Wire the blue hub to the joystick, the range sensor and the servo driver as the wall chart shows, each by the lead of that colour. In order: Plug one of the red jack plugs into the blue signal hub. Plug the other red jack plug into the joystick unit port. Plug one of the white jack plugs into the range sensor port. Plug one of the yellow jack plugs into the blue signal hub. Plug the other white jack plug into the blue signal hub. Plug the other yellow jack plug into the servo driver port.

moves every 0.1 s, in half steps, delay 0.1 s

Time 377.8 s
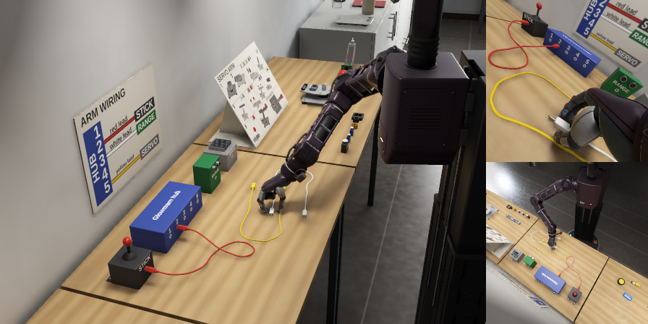C530 R514747606497598480401500516025t512520604i520558605m506558605r492534556l482533550e578669654

hold
hold
Rt500505500i500496500m500495500
hold
Rt500505500i500495500
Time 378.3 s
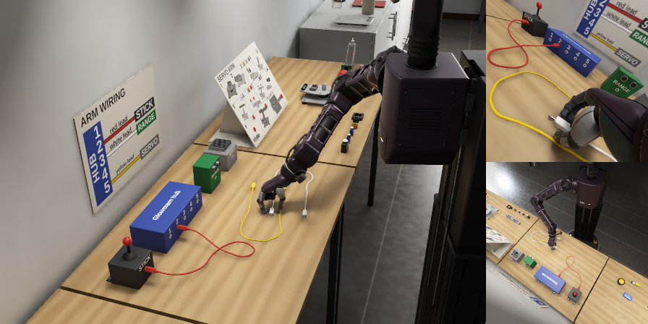C530 R514747606497598480401500516025t512520604i520558605m506558605r492534556l482533550e578670654

Rt500504500i500495500m500495500
Rt500504500i500495500m500495500
Rt500504500i500495500m500495500
Rt500502500i500495500m499495500
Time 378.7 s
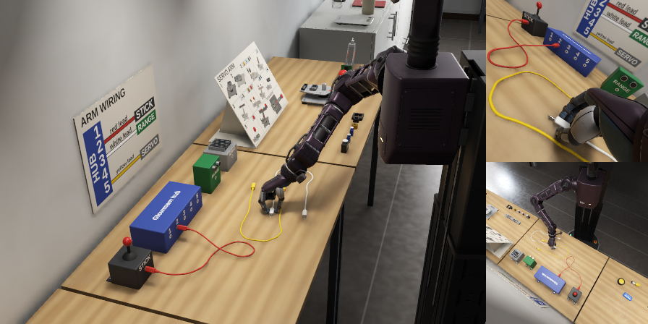C530 R514747606497598480401500516012t512527604i520551605m506551605r492534556l482533550e578670654

Rt500504499i499499499m499499499
Rt501510497i499497498m499497498r500500498l500500499
R500502497t502516494i499495497m500495497l500500498
R500494497i499493498r500500497
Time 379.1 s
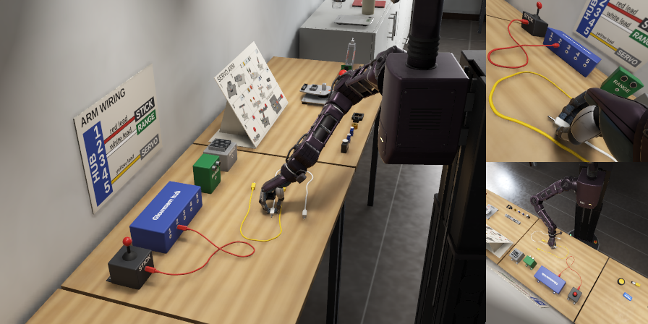C530 R514747606497598480401500516010t512527605i520550605m505550605r492534555l482533550e578670654

R500482497m500493498l501500498
R500464497m499493497r500500498l501501498
R499446499t501511497r500500498
R500448500t501508498i499494498m499495498r500500498l500500498
